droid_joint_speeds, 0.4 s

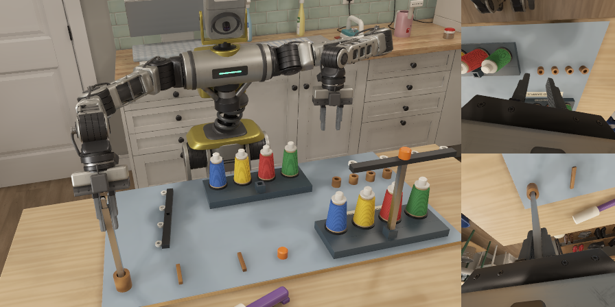R joints 92 43 -76 51 78 -78 8, 651 -390 1085, 42 0 -91, 0 100 0, 14. L joints 125 72 -110 132 -78 89 -136, 332 260 1074, 10 -2 -99, 25 97 0, 34. Torso joints 449. Base. Camera 1401 -266 1652, -85 17 -50, 22 98 -4

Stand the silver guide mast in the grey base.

[0.35, -0.14, -0.07, -0.26, 0.08, -0.25, -0.11, 1.00, 0.00, 0.00, 0.00, 0.00, 0.00, 0.00, 0.00, 0.69, -0.001, 0.000, 0.000, 0.000]
